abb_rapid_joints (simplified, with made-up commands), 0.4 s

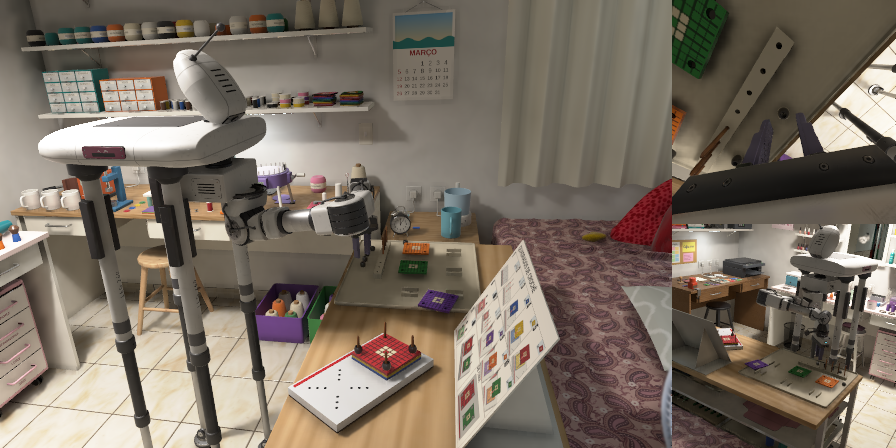R joints 22 102 -88 128 100 -84 141, 514 258 57, 1 0 -100, -57 -82 -1, 34. Torso joints 555. Base. Camera 923 -1232 723, -30 89 -34, 95 30 -5
MoveAbsJ [21.6,102.4,-88.2,128.4,100.4,-83.7,141.3], v10, fine, tool0;
g_MoveTo 33.6;
Set_torso [554.6];
Set_base [0.0,0.0,0.0];

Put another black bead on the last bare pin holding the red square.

MoveAbsJ [21.5,102.2,-88.3,128.4,100.2,-83.5,141.5], v10, fine, tool0;
Set_base [0.0,-0.2,0.0];
